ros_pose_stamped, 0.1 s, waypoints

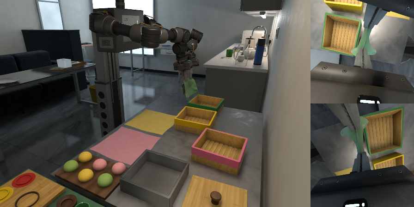R 551 -33 204, 16 14 -98, 99 -7 15, 3. L 556 48 206, 12 -36 -92, -99 6 -15, 2. Base. Camera 951 -1242 548, -42 82 -38, 89 45 -1
right_pose: {position: {x: 0.5510, y: -0.0326, z: 0.2042}, orientation: {x: 0.723, y: 0.683, z: 0.105, w: 0.004}}
right_gripper: {position: 0.0030}
left_pose: {position: {x: 0.5563, y: 0.0484, z: 0.2059}, orientation: {x: 0.663, y: -0.723, z: 0.177, w: 0.078}}
left_gripper: {position: 0.0020}
base: {forward: 0.0000, left: 0.0000, turn_left: 0.000}

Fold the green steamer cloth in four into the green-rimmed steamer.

right_pose: {position: {x: 0.5734, y: -0.0325, z: 0.2042}, orientation: {x: 0.719, y: 0.688, z: 0.103, w: 0.001}}
right_gripper: {position: 0.0043}
left_pose: {position: {x: 0.5786, y: 0.0486, z: 0.2059}, orientation: {x: 0.666, y: -0.721, z: 0.176, w: 0.079}}
left_gripper: {position: 0.0040}
